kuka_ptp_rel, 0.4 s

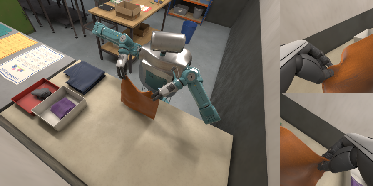R joints 150 52 -90 134 85 -70 85, 455 -103 1092, 21 29 -93, 95 15 26, 0, tips 17 40 126, 23 52 126, 5 48 125. L joints 91 46 -30 139 73 -96 77, 456 124 1071, 18 -46 -87, -96 12 -26, 1, tips 16 -42 123, 22 -58 125, 4 -57 125. Torso joints 157. Base. Camera 907 268 1684, -54 -29 -79, -55 83 7

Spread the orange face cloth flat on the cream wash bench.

R: PTP_REL {A1 -4.14, A2 -0.35, A3 -2.15, A4 -1.29, A5 -4.94, A6 2.25, A7 -0.58}
R: GRIP(0.2)
L: PTP_REL {A1 -3.93, A2 0.25, A3 -2.21, A4 -1.97, A5 -4.89, A6 3.10, A7 -3.17}
L: GRIP(0.0)
